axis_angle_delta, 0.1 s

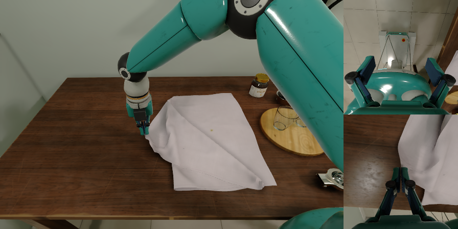R 458 -516 69, 0 0 -100, -99 -14 0, 2. L 438 -36 231, 0 0 -100, 0 -100 0, 96. Camera 357 -134 506, 1 -72 -69, -100 0 -1

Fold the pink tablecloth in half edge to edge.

right position: -2.3 -1.7 2.8; rotation: 0.01 0.02 1.00 1.8; gripper: 0.1
left position: -0.1 0.0 0.0; rotation: -0.08 -1.00 -0.02 0.1
